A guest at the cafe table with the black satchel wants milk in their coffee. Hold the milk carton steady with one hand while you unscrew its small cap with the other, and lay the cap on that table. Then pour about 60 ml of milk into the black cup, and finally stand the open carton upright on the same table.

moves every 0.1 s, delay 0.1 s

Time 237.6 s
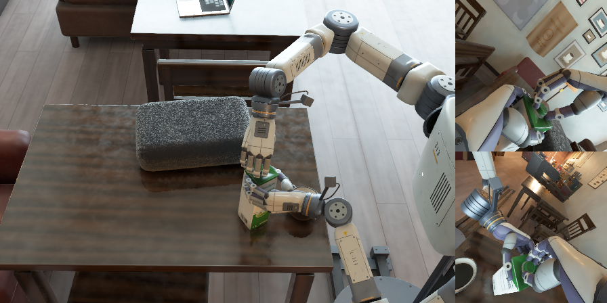C548 R523746456500600500483500401019t515531624i521565625m504565625r487560621l472562610e576700542 L522754455451509587587500549060t515490625i521415626m504415625r488415621l473416609e592780353

Lt499471495l500502500
Rm501493498
hold
hold
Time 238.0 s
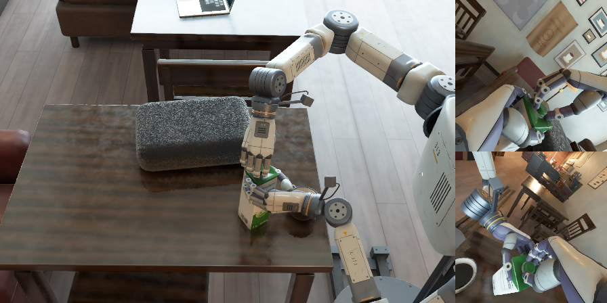C548 R523746456500600500483500401019t515531624i521564625m503565625r487558621l472560610e576700542 L522754455451509587587500549060t515490625i521415626m504415625r488415621l473416609e592780353

hold
hold
hold
R500499500500494500500t502523492i499487496m501491497
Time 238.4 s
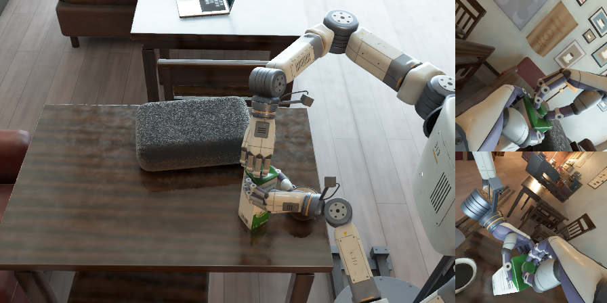C548 R523746456500600500483500401019t515530624i521564625m504565626r487558621l472560610e576700542 L522754455451509587587500549060t515490625i521415626m504415625r488415621l473416609e592780353

R500498500500489500500i499486496
R499499499500486500500t502524492e492498493
R500499499500486500500
R500499499501486500500t499517495i499490497m501493498
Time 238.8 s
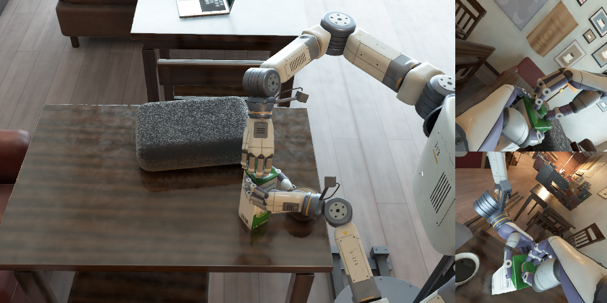C548 R523746456500600500500500400018t517531624i521564626m504564626r487558621l472560610e574700541 L522754455451509587587500549060t515490625i521415626m504415625r488415621l473416609e592779353

R501499500500486500500t498518493i499488496m501493497
R500499500500486500500t497521493i499486496m501492497
R500499500500487500500t496524491i500485495
R501499499500491500500t495523491
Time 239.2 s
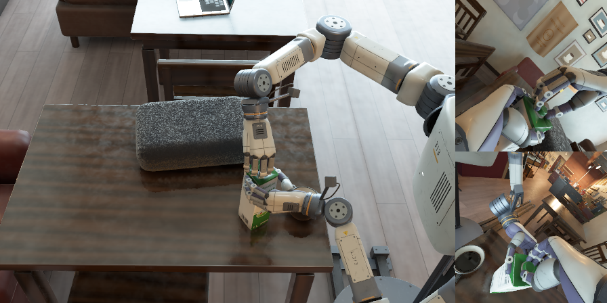C548 R523746456500600500520500402018t520531624i520565626m504563625r487558621l472560610e571701538 L522754455451509587587500549060t515490625i521415626m504415625r488415621l473416609e593779353

Rt494523491
Rt493522491
R500499500
Rt493526489i499483494m501491496 Lt499470495m501513497l499503501
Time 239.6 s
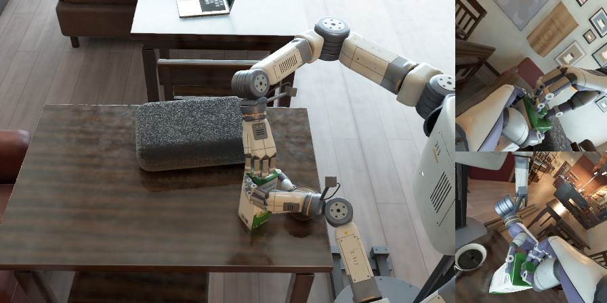C548 R523746455500600500524500403017t520532624i521564626m504563626r487558621l472560610e570702536 L522754455451509587587500550060t515490625i521415626m504415625r488415621l473416609e593779353

R500499500500499500500t495536483i499477491m501488495
R501499500500498500500t495537481i499477490m501487494
R501499500500497500500t495538481i498475490m501486494r500499500l500499500 Li501510500l500501500
R500498499500495500500i496478491m501484493
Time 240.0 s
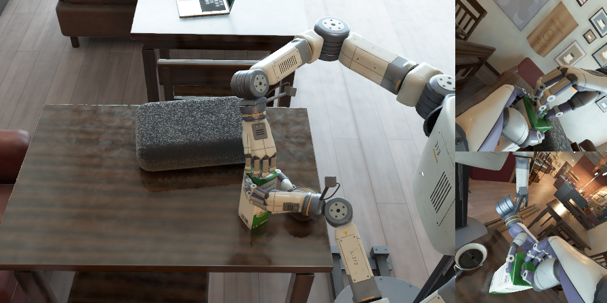C548 R523746456500600500526500403015t520533624i525562625m504564626r487558621l472560610e569702536 L522754455451509586587500550060t515490625i521415626m504415625r488415621l472416609e593779353

R500498499500494500500
R500498499500493500500
hold
Rt493537481
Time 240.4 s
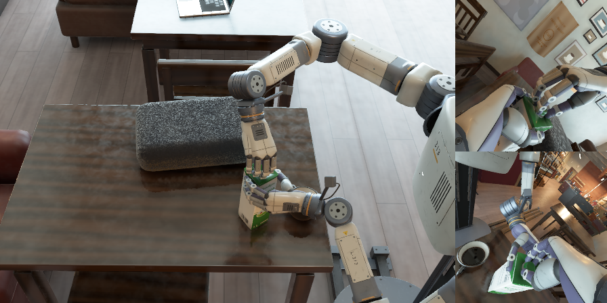C548 R523746456500600500533500406014t520534624i523562625m503564626r487557621l472559610e568702535 L522754455451509586587500550060t516490625i522415626m504415625r488415621l473416609e593779353

hold
hold
R500499499500499500500
R499499499500498500500
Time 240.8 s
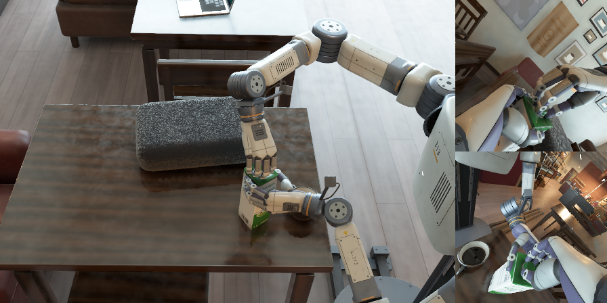C548 R523746456500600500533500406014t520534624i523562625m503564626r487557621l472559610e568702534 L522754455450509586587500550060t516490625i522415626m504415625r488415621l473416609e593779353

R498498499500497500500t492536480m502483492
R498498499500497500500 Lt497472495i500512499l500502500
Rt491536481i497477490
hold
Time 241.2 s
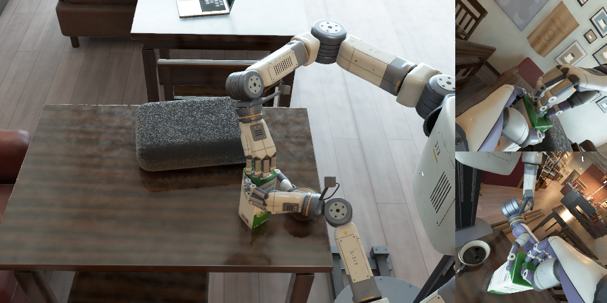C548 R522746455501600500536500407014t520534624i523562625m503564626r487557621l472559610e567703534 L522755455450509586587499550060t516489625i522414626m504415625r488415621l473416609e593779354

hold
R498499499500498501500
R497499498500497501500t491536481
R496499498500496500500
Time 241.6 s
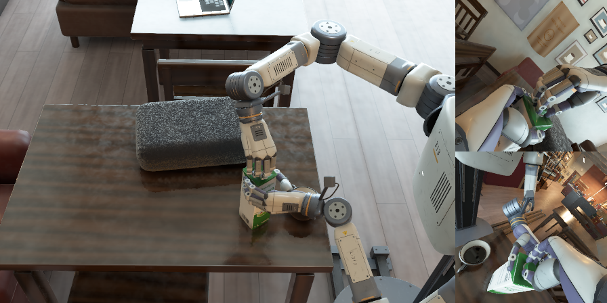C548 R522746455500600500537500407015t518534624i520562625m504565626r487557621l472559610e567703533 L521755455450509586587499550060t517489625i522414626m504414625r487414621l473416609e592779353

R496499498500496500500 Lt495473496i500514500m501515497
hold
Lt493474496i500515500m501516497l501502500
hold
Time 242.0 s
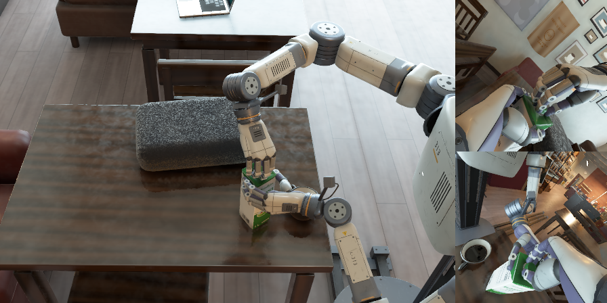C548 R522746455501600500541500409015t518534624i520562625m504565626r487557621l472559610e566703532 L521755454450509586587499550060t518488625i521412626m504413625r487414621l473416609e592779353

R498499499
Lt492474495
hold
hold
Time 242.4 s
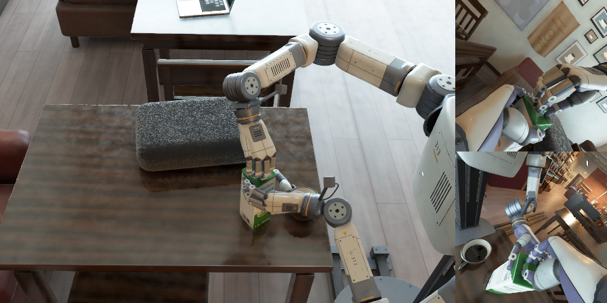C548 R522746455501600501541500409015t518534624i520562625m504565626r487557621l472559610e566703532 L521755455450509586587499550060t517488625i521413626m504413625r487414621l473416609e592779353

hold
hold
Lt491474495
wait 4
R499499500499503501500
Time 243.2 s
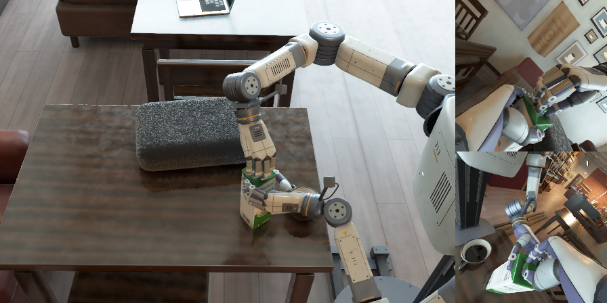C548 R522746455501600501541500409015t518534624i520562625m504565626r487557621l472559610e566703532 L521755455450509586587499550060t516488625i521412626m504413625r487414621l473416609e592779353

R501499500499507501500
R501499500500509500500
R501499500500509500500t497527489i501484494m501485494
Rt498510497i500495498m500495498
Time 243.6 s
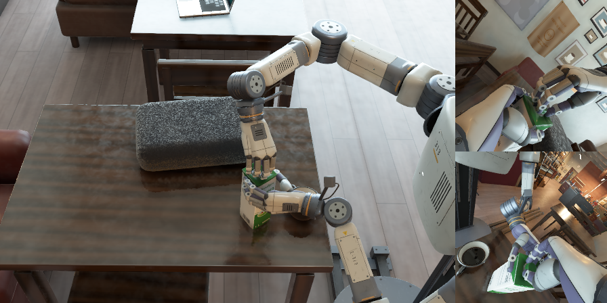C548 R523746455501600500531500405015t516533624i520561625m504566626r487557621l472559610e568703534 L521755455450509586587499550060t516488625i521413626m504414625r487414621l473416609e592779353

Rt501500500i499502500m500501500r500501500l500501500
R499499500t501498499i499504500m500503500r500504500l500504500
Rt500497499i499505500m500505500r500506500l500506500
Rt498489499i500512500m500511499r500511500l500516500
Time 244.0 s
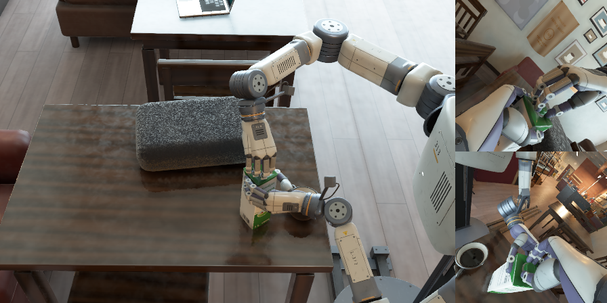C548 R523745455500600500529500404022t519529624i520565625m504568626r487559621l472562610e569703535 L522754455451509587587499549060t514489625i521414626m504414625r487414621l473416609e593779353

R499500500500501500500t496488500i500513500m500506499r500511500l499513500
Rt496490500i501506500r500510500l500510499e500497500 Lt496471495i500511500m501514497r501505499
Rt498497501i501500500m500499500
R501500500t500501500l501501500
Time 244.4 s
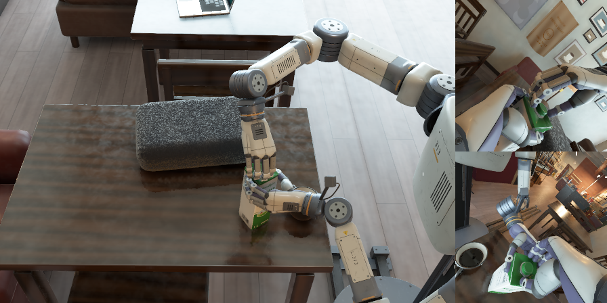C548 R522745455500600500528500404043t515518624i520576625m504575625r487572621l472576609e569702535 L522754455451509587587499549060t513490625i521415626m504415625r488415621l473416609e593779353

R501500500500502500500t500503500
R500500500500512500500t500502500r500501500 Lt498470495i500511499l500502501
R500500500500524500500
R500500501500529500500e517494516
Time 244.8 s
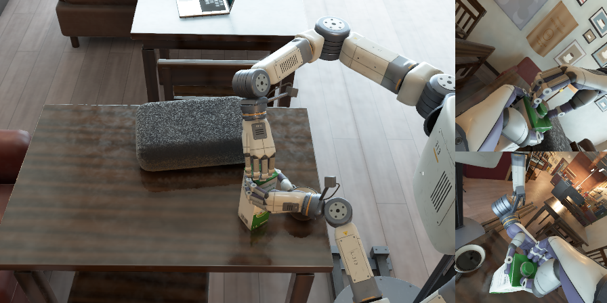C548 R522745455500600500516500401039t515520624i521574625m504574626r487574621l473576609e570702537 L522754455451509587587500549060t513490625i522415626m504415625r488415621l473415609e593779353

R501500500500528500500
R500500499500518501500 Lt499470495r500505500l499502500
hold
hold
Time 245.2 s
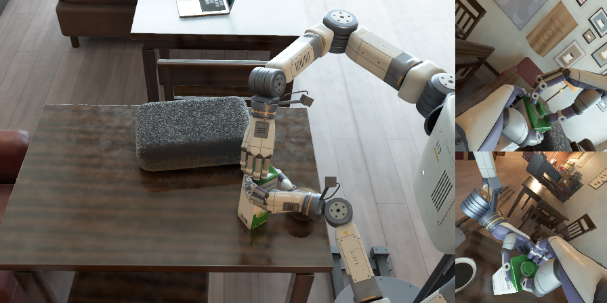C548 R523745455500600500483500401039t515520624i521574625m504574626r487574621l473576609e576700542 L522754455451509587587500549060t513490625i522415626m504415625r488414621l473415609e593778353

Lt501470495l499503501
hold
hold
Lt501470495l500502500
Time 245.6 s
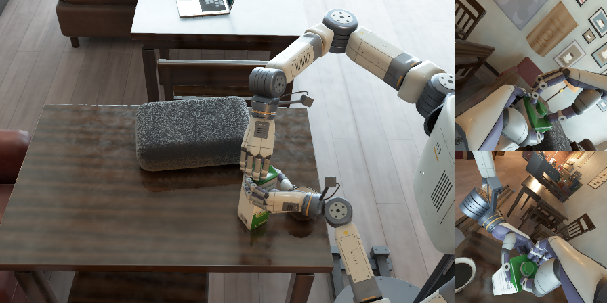C548 R522745455500600500484500401039t515520624i521574625m504574626r487574621l473576609e576700542 L522754455451509587587500549060t513490625i522415626m504415625r488415621l473416609e593778353

R501500501
hold
hold
hold
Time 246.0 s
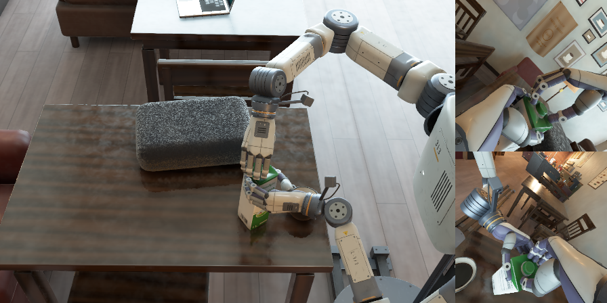C548 R523745456500600500484500401039t515520624i521574625m504574626r487574621l473576609e576700542 L522754455451509587587500549060t514490625i522415626m504415625r488415621l473416609e593778353

R499500500t500503500i500499500m500499500r500499500l500499500 Lt502470495i499511500
Rt500507499i500497499m500498499r500494500l500494500
Rt500504500i500495500m500495500r500496500l500496500
Rt500504500m500495500r500496500l500496500
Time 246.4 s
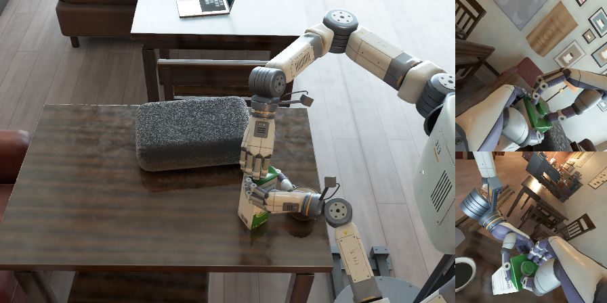C548 R522745456500600500484500401033t515524624i521572625m504573625r487571621l473573610e576700542 L522754455451509587587500549060t514490625i521415626m504415625r488415621l473416609e593778353

R500500500r500496500l500495500
Rt500503500i500496500m500495500
Rt500503500i500496500m500495500r500496500l500495500
Rt500503500i500496500m500495500r500496500l500494500
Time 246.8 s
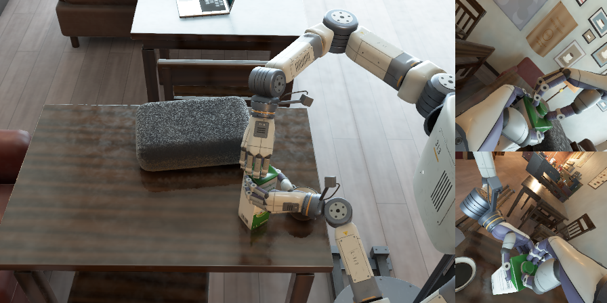C548 R522746456500600500484500401025t515527624i521567625m504567625r487566621l473568610e576700542 L522754455451509587587500549060t514490625i521415626m504415625r488415621l473416609e593778353

Rt500503500i500501500m500495500r500496500l500494500 Lt503470495i499511499
Rt500501500i500499500m500499500r500495500l500496500
Rt500506499i500496499m500499499
Rt501510497i500494498m500498498
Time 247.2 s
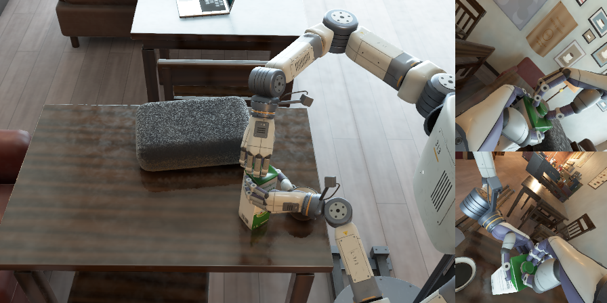C548 R522745456500600500484500401023t515528624i521567625m504564626r487561621l472562610e576700542 L522755455451509587587500549060t515490625i521415626m504415625r488415621l473416609e593778353

Rt500508498i500496499
Rt501508498i500495499m500497499
hold
Rt501509498i500494499m500496499r500499500
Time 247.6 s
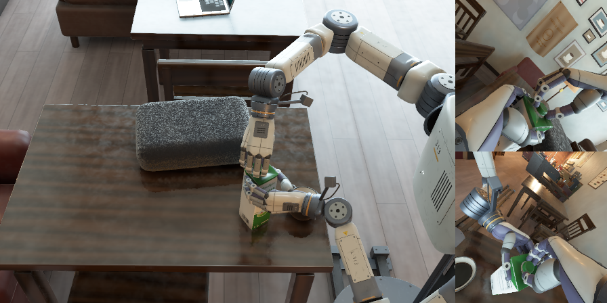C548 R522746456500600500484500401021t515529624i521566625m504565625r487560621l472562610e576700542 L522755455451509587587500549060t515490625i521415626m504415625r488415621l473416609e593778353

Rm500495499l500499500
Rt500510498i500493499
Rt500511497i499493498r500499500
R500501500
